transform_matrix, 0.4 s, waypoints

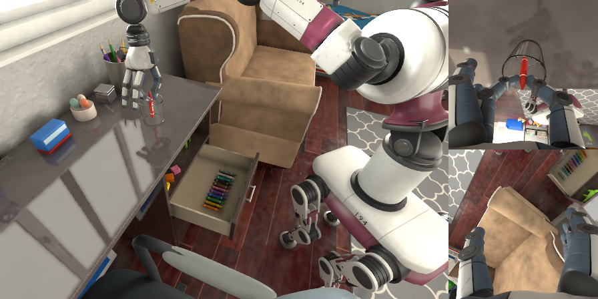R 520 76 702, 0 0 -100, 0 100 0, 126, tips 0 -75 145, 23 74 147, 0 74 147, -23 74 147. L 482 703 488, -24 0 -97, 52 -84 -13, 6, tips 0 12 144, 23 -79 145, 0 -11 145, -23 -78 145. Camera -183 797 905, 62 -35 -70, -43 -90 6
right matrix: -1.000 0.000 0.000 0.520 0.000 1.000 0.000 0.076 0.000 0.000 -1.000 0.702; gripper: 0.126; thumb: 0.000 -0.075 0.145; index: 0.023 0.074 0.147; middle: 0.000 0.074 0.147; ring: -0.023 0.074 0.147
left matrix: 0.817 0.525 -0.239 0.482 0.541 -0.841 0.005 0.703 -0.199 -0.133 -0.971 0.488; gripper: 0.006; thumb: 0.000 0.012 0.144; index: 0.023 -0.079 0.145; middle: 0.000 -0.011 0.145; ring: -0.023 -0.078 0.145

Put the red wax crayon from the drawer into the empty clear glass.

left matrix: 0.818 0.525 -0.237 0.482 0.541 -0.841 0.007 0.705 -0.196 -0.134 -0.971 0.477; gripper: 0.000; thumb: 0.000 0.003 0.140; middle: 0.000 0.002 0.139; ring: -0.023 -0.079 0.145
